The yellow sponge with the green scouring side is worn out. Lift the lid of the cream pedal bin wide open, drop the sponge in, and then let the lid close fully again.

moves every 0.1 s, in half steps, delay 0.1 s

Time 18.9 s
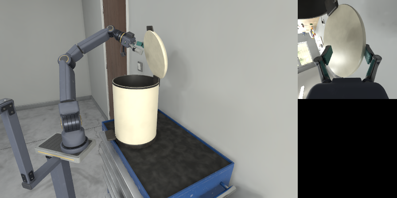C522 R491526488587540470539483591080e387543473

R442502460517500504500
R445492457524498503500
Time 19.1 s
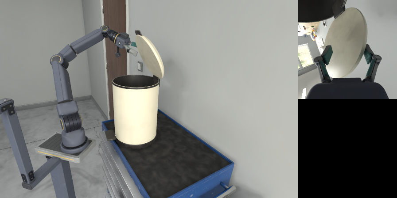C522 R485527484586543473539478590080e381543468

R447488456531498505500
R450492456534498506500
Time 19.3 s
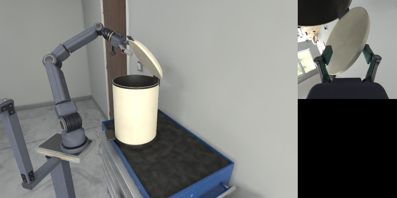C522 R480526480586546478538471588080e378542465

R450496456535498504500
R449500454535498504500
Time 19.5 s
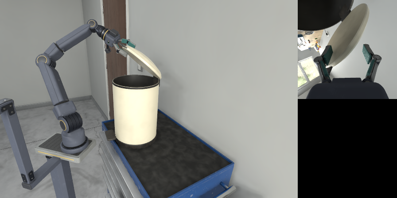C522 R475525475586550485537460584080e373541459

R450506453534498506500
R455512456532498504500
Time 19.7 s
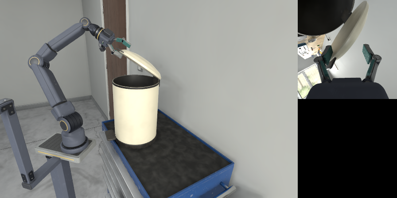C522 R469525470585553494537449578080e368542453

R460518458532498504500
R468526465534496506500
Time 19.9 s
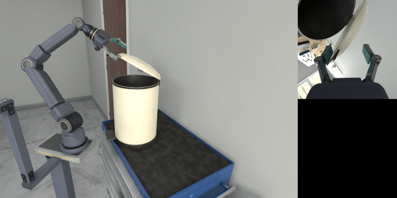C522 R464527465584554502537440571080e362543448

R476532471534496506500
R482538473532498504500
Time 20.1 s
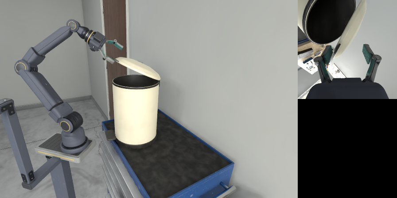C522 R461530461583555511537432563080e358546444

R485542476531498505500
R488546479529498504500
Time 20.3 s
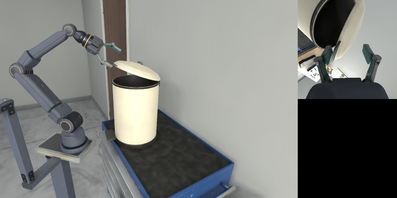C522 R459534458582554518537425554080e354548440

R490550482527498504500
R491552486521498503500
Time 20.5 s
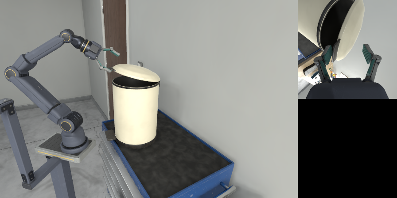C522 R457541456581552527538419544080e349553436

R494552490518498503500
R496550493513498502500
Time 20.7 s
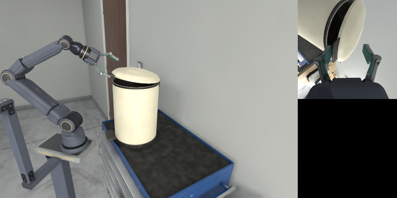C522 R456547455580551531538416538080e346556433

R496546495507500502500
R497536497504500502500
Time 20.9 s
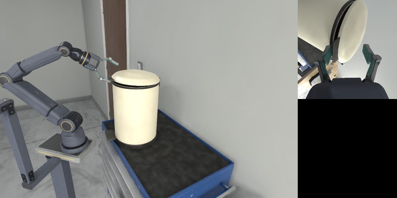C522 R456551454580550533538415536080e345557432

R499524498
R500512500
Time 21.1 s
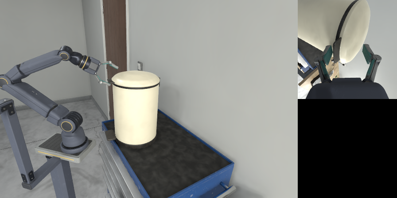C522 R456555454580550534539415535080e344559432

hold
hold
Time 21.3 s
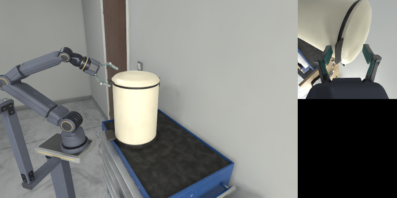C522 R456556454580550534539415535080e343559431

hold
R489494496500500500516
R474486491
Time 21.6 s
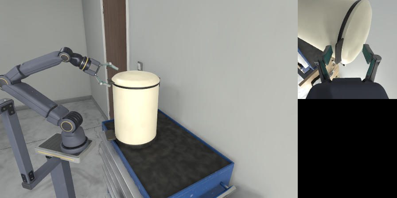C522 R456556454580550534539415535080e343560431

R456478482
R443472475
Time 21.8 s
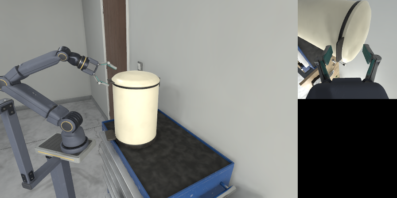C522 R453554453580550534539415535080e342561431

R441472476
R448474478
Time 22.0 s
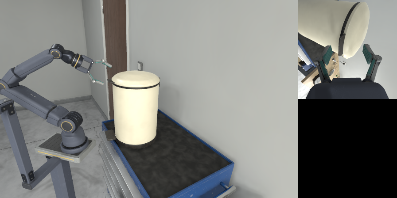C522 R447551450580550534538415535083e340565431

R463482484
R477488491
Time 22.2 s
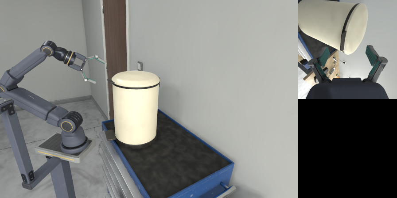C522 R441548448580550534538415535096e338568430

hold
hold
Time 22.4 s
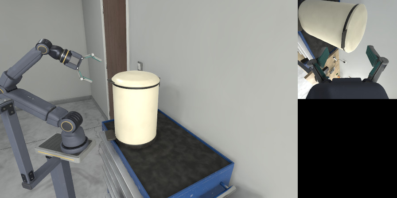C522 R438547447580550534539415535096e337569430

hold
R500500500
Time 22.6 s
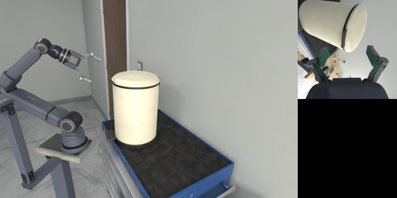C522 R438547447580550534539415535096e337569430

hold
hold
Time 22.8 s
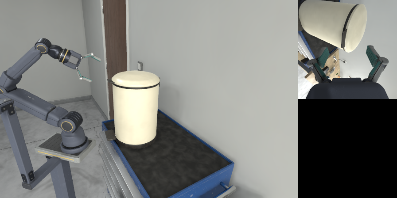C522 R438547447580550534539415535096e337569430

hold
hold
